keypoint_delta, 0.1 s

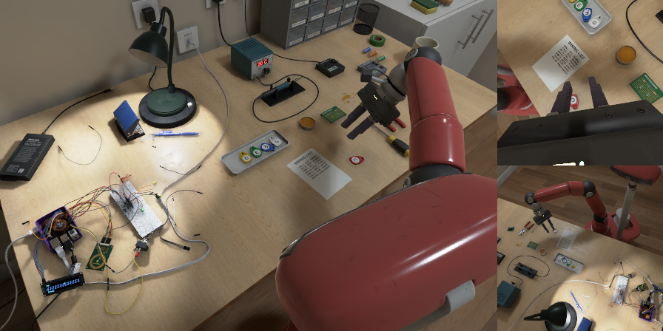R 286 599 622, -54 84 -11, -20 0 98, 33. Camera 693, 2 77 63, 100 -3 0

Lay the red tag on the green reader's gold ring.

R546505492511503491503504489
